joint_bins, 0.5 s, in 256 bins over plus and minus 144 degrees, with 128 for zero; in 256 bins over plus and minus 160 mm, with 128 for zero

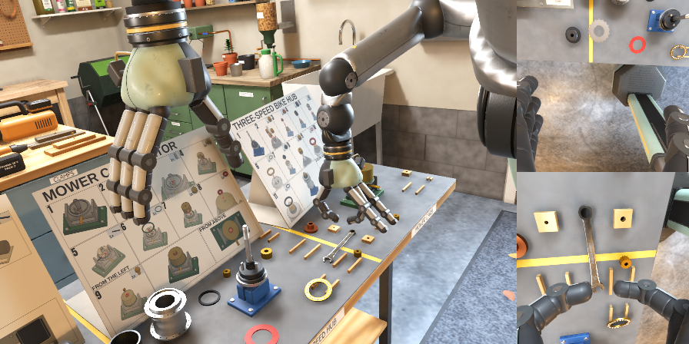R joints 96 20 -110 101 -65 11 -14, 461 -31 64, -13 13 -98, -99 -10 12, 19, tips 0 -19 129, 23 102 130, 0 18 130, -23 101 131. L joints 2 137 11 121 -71 45 -138, 386 399 360, -1 0 -100, 0 -100 0, 126, tips 0 76 145, 23 -74 147, 0 -74 147, -23 -74 147. Torso joints 802. Base. Camera 23 641 535, 66 -65 -39, -73 -68 -11

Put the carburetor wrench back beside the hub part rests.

135 130 132 134 124 134 133 40 128 128 128 128 128 128 128 128 128 128 128 128 128 128 128 128 128 128 128 255 128 128 128 128 128 128 128 128 128 128 128 128 128 128 128 128
